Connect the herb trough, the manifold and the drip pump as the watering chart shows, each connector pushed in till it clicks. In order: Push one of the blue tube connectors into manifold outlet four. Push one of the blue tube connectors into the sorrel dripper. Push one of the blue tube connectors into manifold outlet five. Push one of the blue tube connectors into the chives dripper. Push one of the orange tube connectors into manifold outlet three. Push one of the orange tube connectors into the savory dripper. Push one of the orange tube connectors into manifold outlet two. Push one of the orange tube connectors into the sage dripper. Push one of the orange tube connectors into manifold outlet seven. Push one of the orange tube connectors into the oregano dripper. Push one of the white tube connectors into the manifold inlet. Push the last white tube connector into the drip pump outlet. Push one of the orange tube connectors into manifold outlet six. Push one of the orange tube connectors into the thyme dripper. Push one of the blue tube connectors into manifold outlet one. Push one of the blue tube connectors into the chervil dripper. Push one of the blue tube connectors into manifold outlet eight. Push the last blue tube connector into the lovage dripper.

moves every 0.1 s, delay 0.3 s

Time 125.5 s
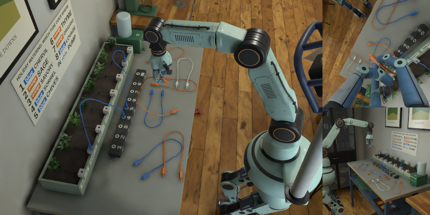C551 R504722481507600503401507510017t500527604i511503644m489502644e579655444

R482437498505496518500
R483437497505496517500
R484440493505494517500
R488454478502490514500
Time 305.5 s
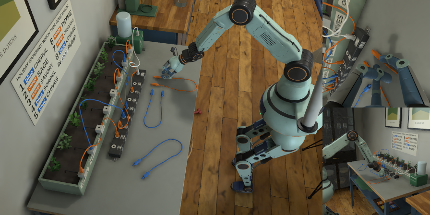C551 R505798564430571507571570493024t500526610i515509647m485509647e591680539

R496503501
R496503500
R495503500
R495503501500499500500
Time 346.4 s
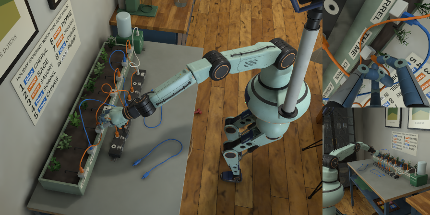C551 R434773454416555502445416496017t500527602i511503644m489503644e562717491

Ri507504500m493504500
Ri503503502m497504502
Ri500502503m500503503
Rt500501501i497501502m503501502
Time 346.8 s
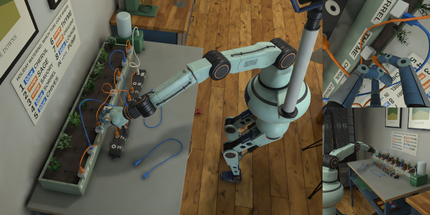C551 R434773454416555501445416496023t500525605i515506642m484505643e562717491

Rt500501502i498501502m502501502
hold
Rt500500502
Rt500500503
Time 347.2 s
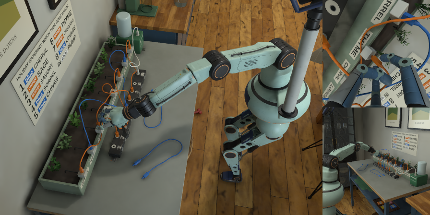C551 R434773454416555501445416496027t500525605i518509645m482509645e562717491

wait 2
R499497500
R498494500
R497492500
R497492500
R499495500
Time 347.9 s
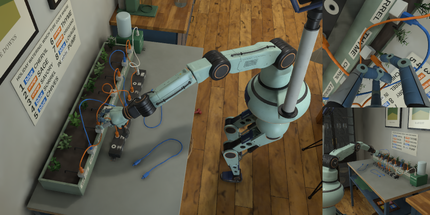C551 R434772454416555501445416496027t500526609i517510646m483510646e562717491

hold
hold
hold
hold
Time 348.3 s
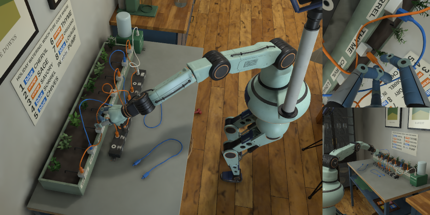C551 R433769455416555502445416496027t500526609i517510646m483510646e562717491

Rt500501497i493496501m507496501
Ri486492493m514492493
hold
Ri487492492m514492492
Ri487493491m514494491
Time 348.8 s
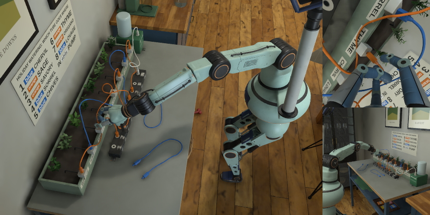C551 R433769454416555502445416496026t500526609i516509647m484509647e562717491

Ri486495491m514495491
Rt500500499
Rt500500498
Rm514497492
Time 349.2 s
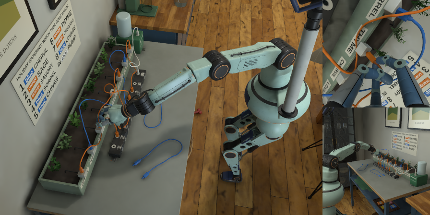C551 R433769455416555501445416496014t500527606i508503643m491503643e562717491

hold
hold
R499503499
R497505500
R498508500
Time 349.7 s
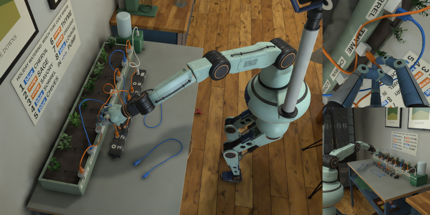C551 R433769455416555501445416496013t500527604i508502642m492502643e562717491

R499511500
R500515500
R500517500
R499519500
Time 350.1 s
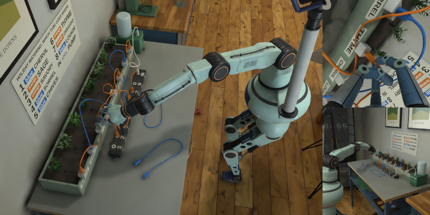C551 R433770454416554501446416496013t500527604i508503642m492503642e561719491

R499520501
R500516501
R500514500t500500501
R499505500
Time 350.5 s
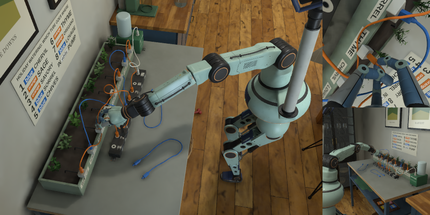C551 R432772454416554501446416496017t500527604i508508642m492508643e561721491

R499497500t500500498
R500497500
R501499500
hold
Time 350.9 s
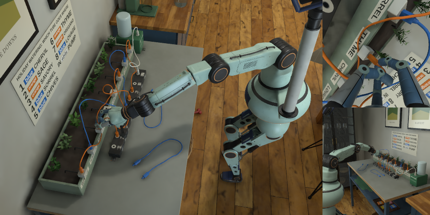C551 R432772454416554501446416496017t500527605i508509643m491509643e561721491

hold
hold
hold
hold
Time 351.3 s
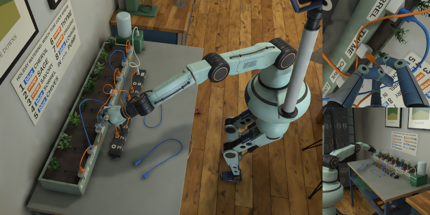C551 R432771455416554501446416496014t500527603i508504642m492504643e561720491

Rt500499505i506504499m494504499
hold
Rt500499501i506504499m494504499
Ri507503499m493503499
Ri510506503m491505502
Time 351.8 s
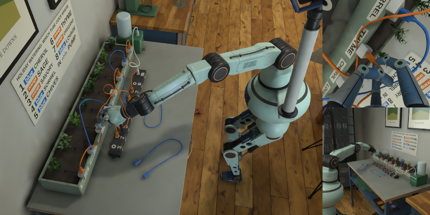C551 R432771455416555501445416496014t500527604i509504642m491504642e561720491

Ri513508505m488507504
Rt500500501i514509505m486509505
Ri514508503m487509503
Rt500500502i512507502m488508502
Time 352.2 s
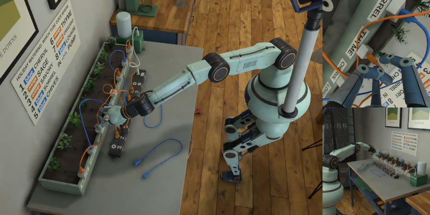C551 R432771454416555502445416496026t500526605i517509641m483509641e561720491

Rt500500502i510506501m490506501
Rt500500502
Rt500500502i503502500
Rt500500502
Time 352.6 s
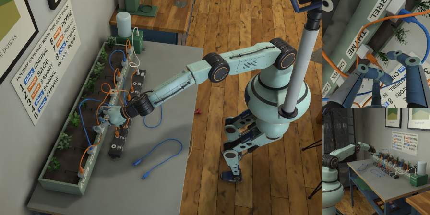C551 R432771454416555502445416496051t500526606i533519646m468519646e561720491

hold
R501499500
R505494500
R512489499499502499500
R524487494492508497500
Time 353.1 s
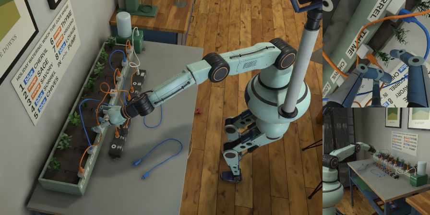C551 R432771454416555502445416496060t500526609i539522647m462522647e561720491

R534488488485514494500
R534496484480519491500
R530504482477523490500
R526509480475525489500
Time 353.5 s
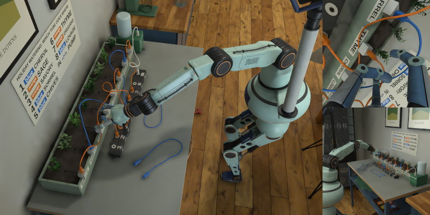C551 R438768453417556503444417504060t500526609i539522647m462522647e564710491

R525510481475525489500
R525511481475524489500
R524510481475524489500
R524510481475524489500
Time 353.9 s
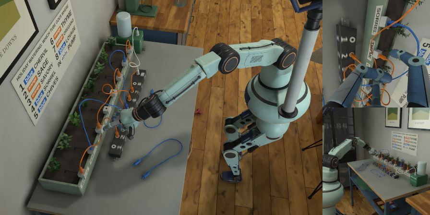C551 R451768446427568507442434548061t500526609i539522647m462522647e568704487

R524511482475524489500
R524510482475524490500
R523509482475524490500
R524510483475524489500
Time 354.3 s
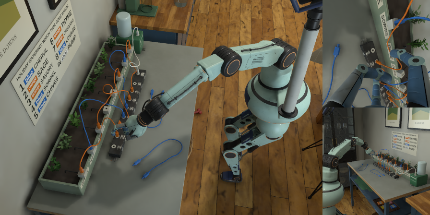C551 R463773437441581502459468586061t500526609i539522647m462522647e570704484

R525511482474524489500
R524510482475523490500
R524511483475523490500
R525512482475524489500
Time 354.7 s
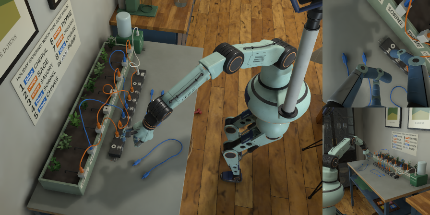C551 R474778429453587489493509599060t500526609i539522647m462522647e571700484

R524514482475524489500
R522522483476522491500
R518530484479519492500
R509529490488511495500
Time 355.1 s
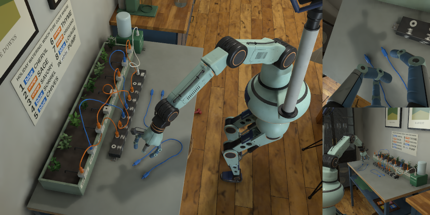C551 R484783421459587471531543585061t500526609i539522647m462522647e574693486

R502523495
R500513499
R500504500
hold
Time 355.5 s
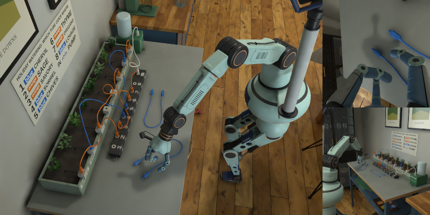C551 R492794414459581458557559558060t500526609i539522647m462522647e574695485

hold
Ri490495500m509495500
Ri493496502m507496502
Ri493496502m507496502
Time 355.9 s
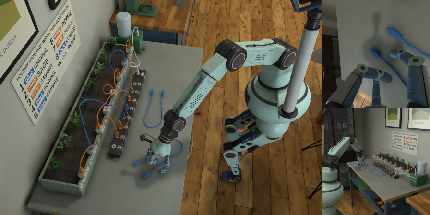C551 R492797413459581458557559558061t500526609i539522647m462522647e573697484

Ri492495501m508496501
Ri491494500m510495500
Ri490494499m510494499
Ri490494499m510494499
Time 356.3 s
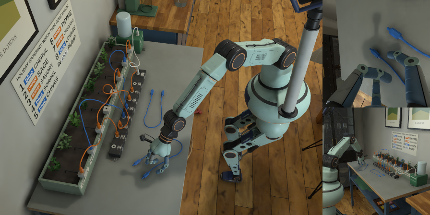C551 R492797413459581458557559558050t500526609i532519648m468518648e573697484

Ri491495498m509495498
Rm506496499
Ri496498499
hold
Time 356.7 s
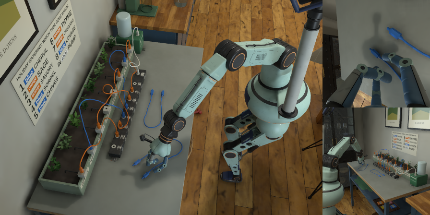C551 R492797413459581458557559558032t500526609i520511648m480512648e573697484

hold
R499501499
R498502498
R497503497
R496503497
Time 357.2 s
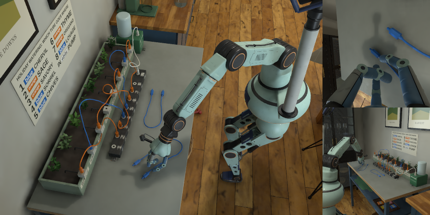C551 R492797413459581458557559558024t500526609i515509646m485509647e573697484

R496503497
R497504497
R497503497
R497503497
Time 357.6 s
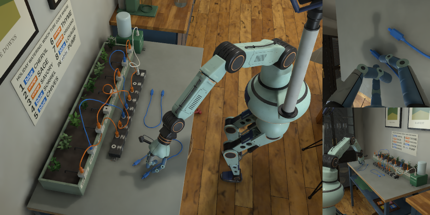C551 R490798412459581458557559558024t500526609i515509646m485509647e572699483

R497503497
R496503496499499500500
R496503496
R496503497
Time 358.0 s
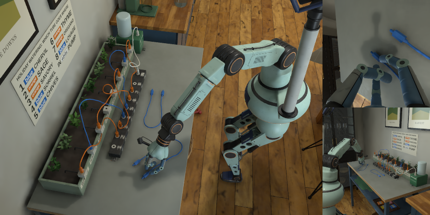C551 R489800411459581458557559558024t500526609i515509646m485509647e571702482

R498503498
R499504499
R499503499
R500503500
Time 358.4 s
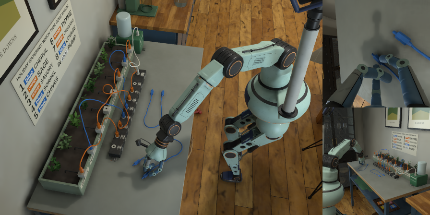C551 R487801409460581457556559558024t500526609i515509646m485509647e571705482

R500504500
R500504500
R500503500
R501504500
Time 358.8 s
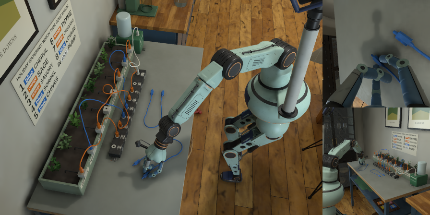C551 R487802409459581457556559558024t500526609i515509646m485509647e570706481

R500500500i500501501m501501500
Rm501503500
Ri500503502m501503500
hold
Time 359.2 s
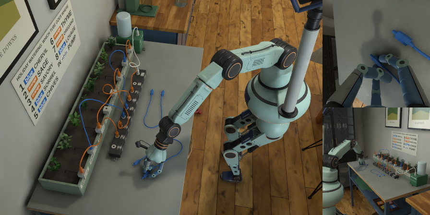C551 R487803409459580457556559558024t500526609i515508646m485507647e570707481

Ri500503501
Ri501503500
Rt500501496i498501499m503498499
Ri486493493m513492493
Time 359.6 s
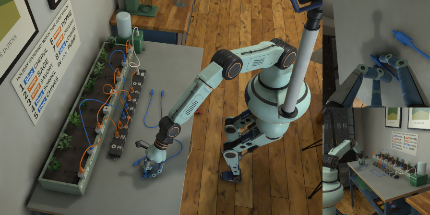C551 R487803409459581457556559558024t500526609i515508647m485510647e570706481

hold
Rm511495495
Ri492500496m508501497
R500500500i493501497
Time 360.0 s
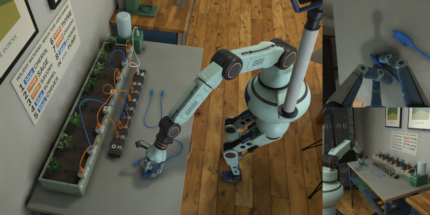C551 R487803409459581457556559558020t500527606i512506646m487506645e570707481

hold
hold
Rm507501497
hold
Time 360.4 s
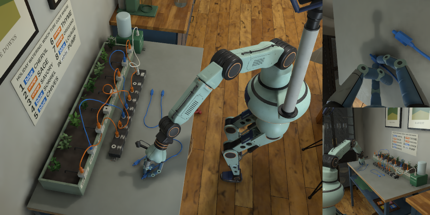C551 R487803409459581457556559558017t500527605i511504645m489504645e570707481

hold
Rt500500497i487494493m513495494
Ri486494491m514494491
Rt500500499m514495492
Ri486498492m514498492
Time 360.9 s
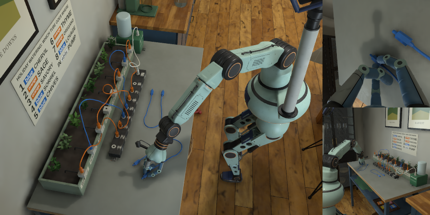C551 R487803409459581457556559558018t500527605i511504645m488505644e570706481

Ri486500493m514499493
Rt500500501
Rt500500502
hold
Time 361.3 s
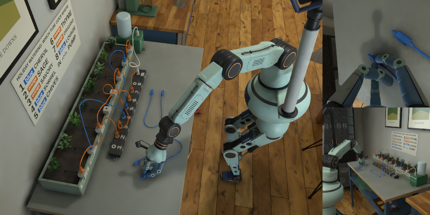C551 R487803409459581457556559558016t500527604i511500644m489501644e570707481

hold
hold
R500489500t500500497
R499478500502499501500
R495471504509492503500
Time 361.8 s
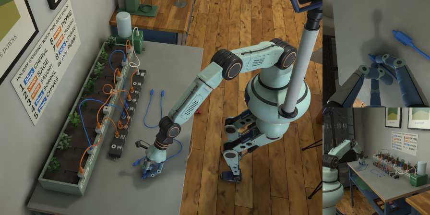C551 R487803409459581457556559558016t500527606i511501644m489501644e570707481

R490471509517486505500
R486478512522482507500t500500501
R485488513524480508500t500500502
R485493513525479508500
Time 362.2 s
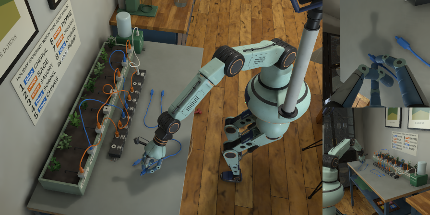C551 R486794410460583461549555568016t500527603i511501644m489501644e571702482

R485494513525480508500
R485495513525479509500
R486496513525479509500
R486496513526479509500
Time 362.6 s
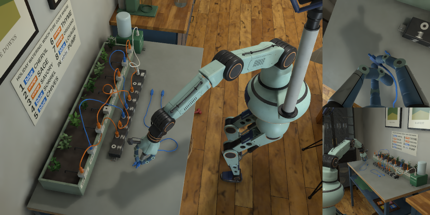C551 R479788417459589480519530594016t500527604i510501644m489501644e571707480

R485496513526480509500
R485496513525480508500
R486496513525480508500
R486497514525480509500
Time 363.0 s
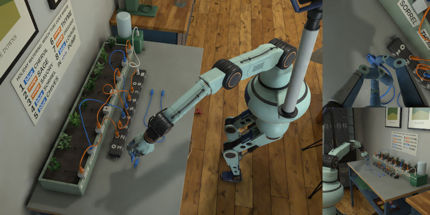C551 R472786423450587500486492599016t500527604i510501644m489501644e571715476

R486497514525479509500
R486496514524479508500
R486496514524479508500
R485497514525479509500
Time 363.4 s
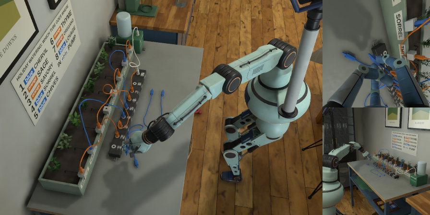C551 R466784430438577514461454580016t500527604i510501644m489501644e571720474

R485499514525480509500
R482504515524480508500
R479511515521482507500
R482515510513489505500
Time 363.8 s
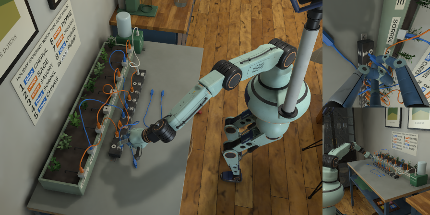C551 R459782436423562518449425542016t500527604i510501644m489501644e571716476

R487515504
R494509501
R498503501500500500500
R500500500
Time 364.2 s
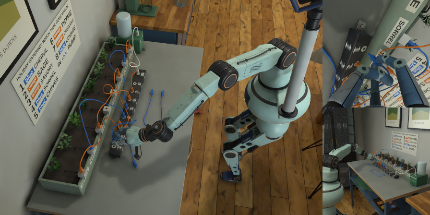C551 R451787441415551516450414510016t500527604i510501644m489501644e568719479

hold
hold
hold
R500500500
